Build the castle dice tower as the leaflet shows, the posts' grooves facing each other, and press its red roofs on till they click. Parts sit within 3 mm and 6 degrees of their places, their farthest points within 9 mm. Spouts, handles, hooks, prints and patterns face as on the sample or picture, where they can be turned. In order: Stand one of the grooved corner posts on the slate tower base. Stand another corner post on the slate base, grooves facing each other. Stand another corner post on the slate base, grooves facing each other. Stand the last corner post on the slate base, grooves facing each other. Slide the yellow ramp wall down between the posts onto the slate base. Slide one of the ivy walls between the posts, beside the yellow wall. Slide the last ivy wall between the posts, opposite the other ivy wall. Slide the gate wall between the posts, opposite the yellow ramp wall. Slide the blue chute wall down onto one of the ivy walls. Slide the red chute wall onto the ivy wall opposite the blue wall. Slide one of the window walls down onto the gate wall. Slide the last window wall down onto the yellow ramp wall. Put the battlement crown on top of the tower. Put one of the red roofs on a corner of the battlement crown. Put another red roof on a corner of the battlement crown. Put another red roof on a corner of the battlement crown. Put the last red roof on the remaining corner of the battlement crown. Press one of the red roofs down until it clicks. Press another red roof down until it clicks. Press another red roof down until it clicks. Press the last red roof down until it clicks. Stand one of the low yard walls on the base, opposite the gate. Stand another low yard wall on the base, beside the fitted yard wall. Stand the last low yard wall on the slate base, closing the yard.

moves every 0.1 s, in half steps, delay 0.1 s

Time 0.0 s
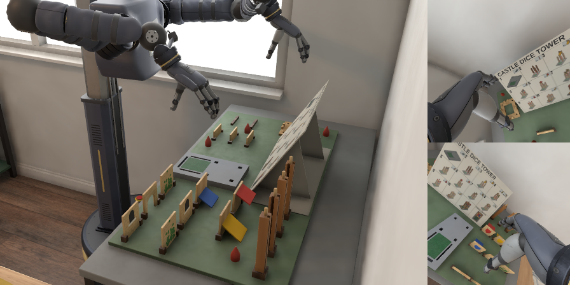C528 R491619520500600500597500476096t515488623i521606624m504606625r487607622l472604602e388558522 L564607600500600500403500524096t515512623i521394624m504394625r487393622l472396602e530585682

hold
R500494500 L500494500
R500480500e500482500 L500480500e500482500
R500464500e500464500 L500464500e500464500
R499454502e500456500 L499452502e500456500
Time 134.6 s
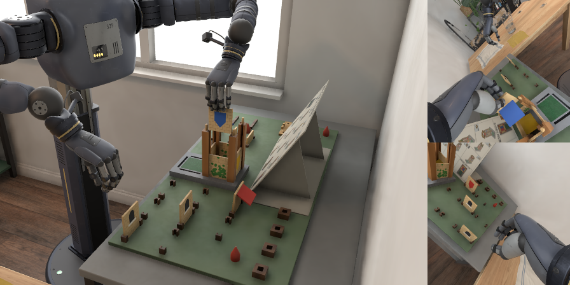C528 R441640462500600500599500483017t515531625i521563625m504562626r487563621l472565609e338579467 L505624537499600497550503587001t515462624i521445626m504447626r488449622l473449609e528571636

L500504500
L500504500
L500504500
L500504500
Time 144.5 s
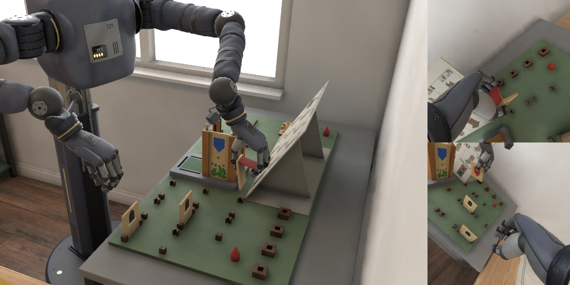C528 R440640461500600500599500483017t515531625i521563625m504562626r487563621l472565609e338579467 L527649499489599505409488540033t515478624i521429625m504432624r488426622l473431609e516575585

L491436539500532500500e529456557
L489442543500536500500
L489448543500536500500
L489450543498536499500
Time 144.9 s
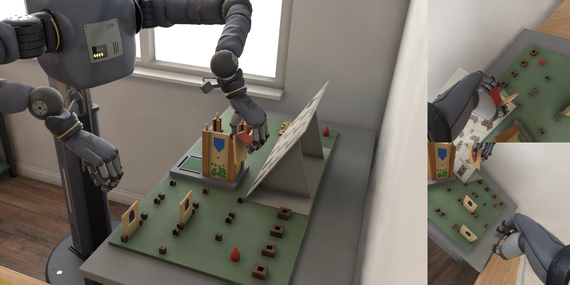C528 R441640462500600500599500483017t515531625i521563625m504562626r487563621l472565609e338579467 L524635510492599508425489565033t515478624i521429625m504432624r488426622l473431609e522567599

L489450543498536499500
L489452543500536500500
L489454543500534500500
L489462543498534499500e509482560
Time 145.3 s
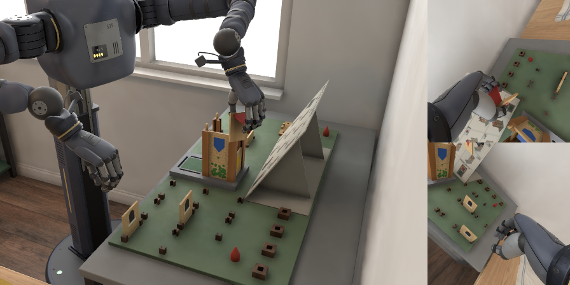C528 R441640462500600500599500483017t515531625i521563625m504562626r487563621l472565609e338579467 L522625518495599508442490581033t515478624i521429625m504432624r488426622l473431609e525563613

L489470545498536499500
L489480545500536500500
L489490543499536502500
L489496543499536502500
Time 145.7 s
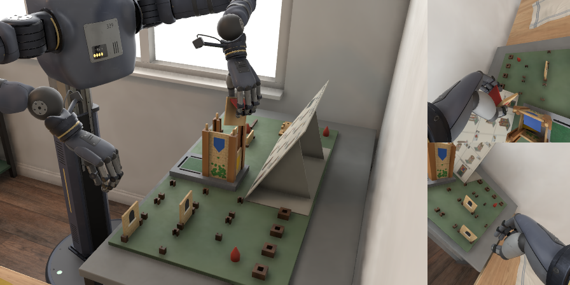C528 R440640462500600500599500483017t515531625i521563625m504562626r487563621l472565609e338579467 L519620529497600508470491595033t515478624i521429625m504432624r488426622l473431609e527562626

L489498543498536499500
L489496543498536499500
L489496545497536501500
L489496545499536502500e497508546
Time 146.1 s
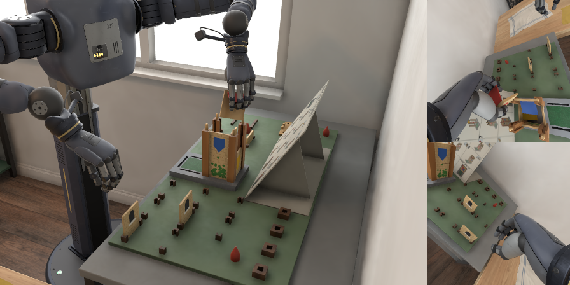C528 R441640462500600500599500483017t515531625i521563625m504562626r487563621l472565609e338579467 L516620539500600507497493600033t515478624i521429625m504432624r488426622l473431609e527565637

L491498545500536500500e495506539
L489500543498536499500
L489504543497536501500
L490514541499534502500
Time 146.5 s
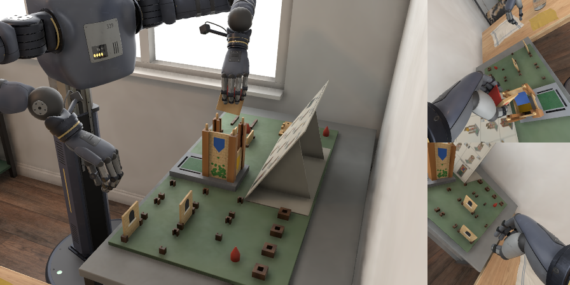C528 R441640462500600500599500483017t515531625i521563625m504562626r487563621l472565609e338579467 L514620547501600505522495597033t515478624i521429625m504432624r488426622l473431609e526568647

L492524535500528500500
L495530521500516500500
L500526506
L500516500
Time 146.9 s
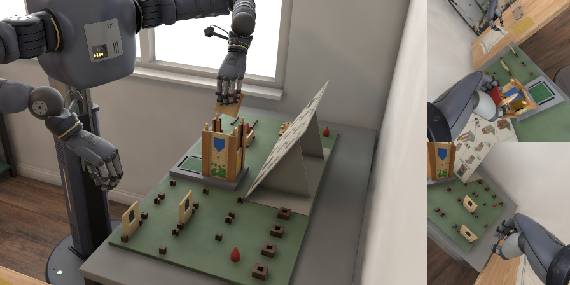C528 R441640462500600500599500483017t515531625i521563625m504562626r487563621l472565609e338579467 L513626552502600505535495594033t515478624i521429625m504432624r488426622l473431609e525572650

hold
hold
hold
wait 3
L500484500501502498500
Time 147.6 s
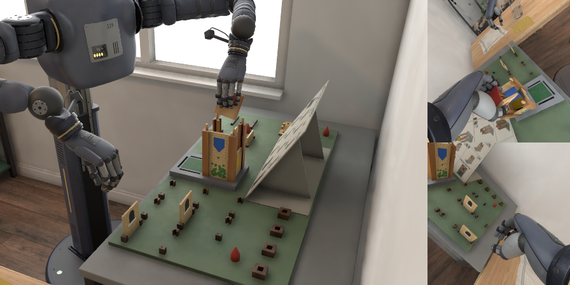C528 R441640462500600500599500483017t515531625i521563625m504562626r487563621l472565609e338579467 L513626552502600505534495594033t515478624i521429625m504432624r488426622l473431609e525572650

L499470502504502495500
L497470501509504486500
L496478501515510475500e503464473
L495492502517512470500
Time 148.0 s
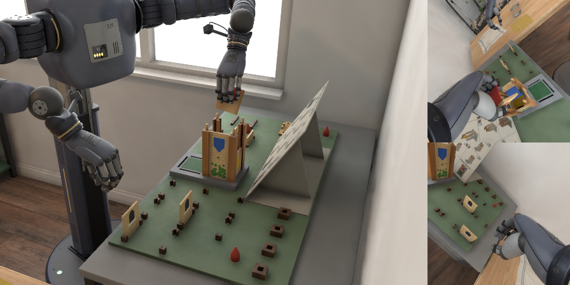C528 R441640462500600500599500483017t515531625i521563625m504562626r487563621l472565609e338579467 L513621552510599510536487592033t515478624i521429625m504432624r488426622l473431609e526567647

L495506502517512470500
L495522502515512474500
L497534503512510477500
L497534503506506487500
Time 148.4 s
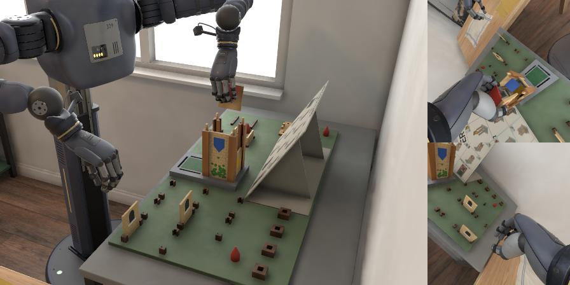C528 R440640462500600500599500483017t515531625i521563625m504562626r487563621l472565609e338579467 L513624553534592520540466585033t515478624i521429625m504432624r488426622l473431609e526564640

L497530501
L500516500
L500504500500500500500
hold
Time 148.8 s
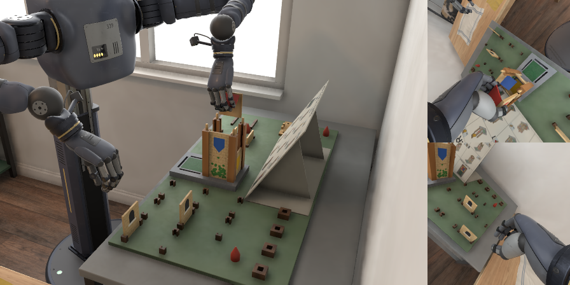C528 R441640462500600500599500483017t515531625i521563625m504562626r487563621l472565609e338579467 L513628553535591521540465585033t515478624i521429625m504432624r488426622l473431609e527565638

hold
hold
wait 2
L499508502
L499516502
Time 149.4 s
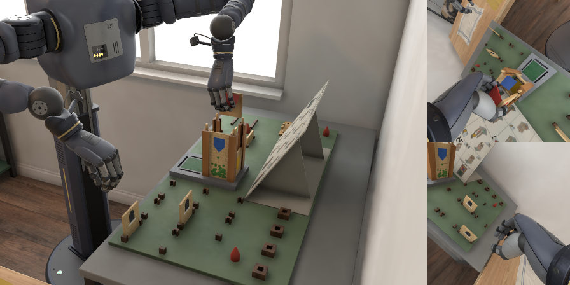C528 R441640462500600500599500483017t515531625i521563625m504562626r487563621l472565609e338579467 L513629553536591521540465585033t515478624i521429625m504432624r488426622l473431609e527565638

L500516500
L500514500
L500510500
hold
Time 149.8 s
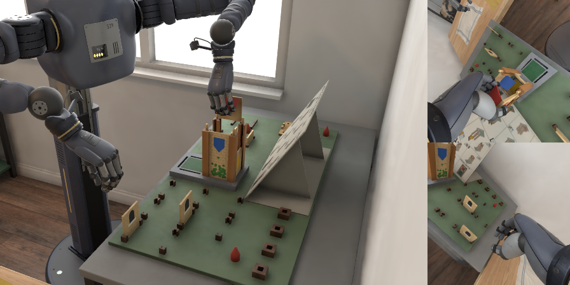C528 R441640462500600500599500483017t515531625i521563625m504562626r487563621l472565609e338579467 L513632553535591521540465584033t515478624i521429625m504432624r488426622l473431609e527567638

L500502500
L499504502
L499506502
L500504500
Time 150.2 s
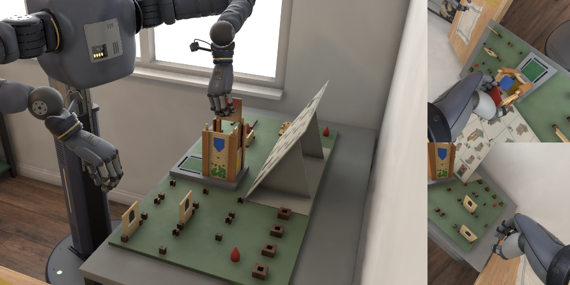C528 R441640462500600500599500483017t515531625i521563625m504562626r487563621l472565609e338579467 L513633554536591521540465585033t515478624i521429625m504432624r488426622l473431609e527567638

L500504500
L500504500
Le499494497
hold
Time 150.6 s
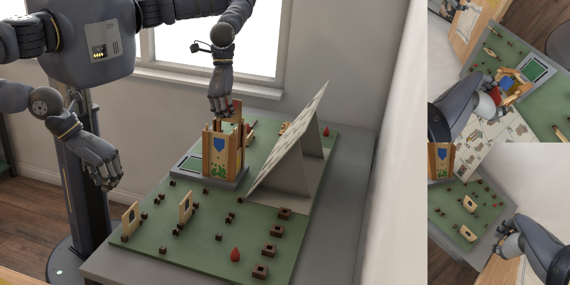C528 R441640462500600500599500483017t515531625i521563625m504562626r487563621l472565609e338579467 L513634554536591521540465585033t515478624i521429625m504432624r488426622l473431609e527567638

hold
hold
L500516500
L500532500
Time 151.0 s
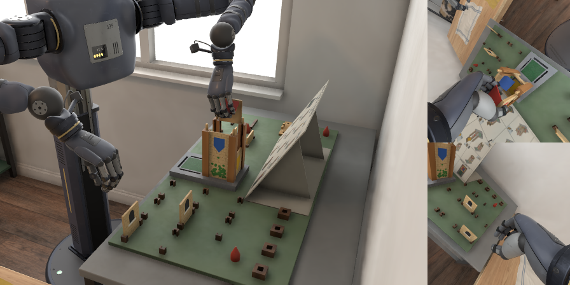C528 R440640462500600500599500483017t515531625i521563625m504562626r487563621l472565609e338579467 L513635554536591521540465585033t515478624i521429625m504432624r488426622l473431609e527567638

L500540500498502499500
L498544499
L499544502500502500500
L500542500501502498500
